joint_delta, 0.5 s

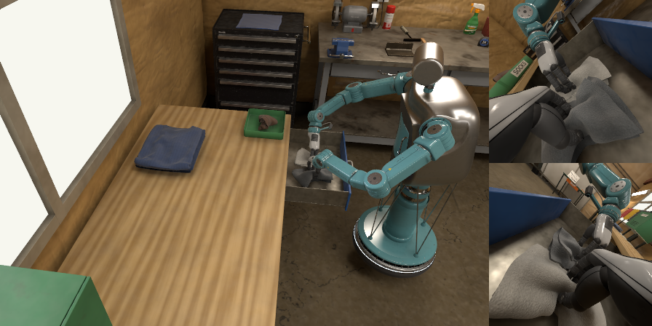R joints 73 25 -80 71 98 -52 -55, 545 -48 722, 0 5 -100, 5 100 5, 23, tips 15 28 125, 21 66 126, 4 66 126. L joints 66 33 -73 85 77 -47 -26, 543 76 721, 2 -4 -100, -37 93 -4, 23, tips 15 -27 124, 21 -65 125, 4 -65 125. Torso joints 212. Base. Camera 697 1545 1979, 11 -76 -64, -99 -14 1

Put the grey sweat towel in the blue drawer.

R498507501503501497497514t500493500i500507499m501507500 L497507501504503500496513t500506500i500493500m500493500 B500500500
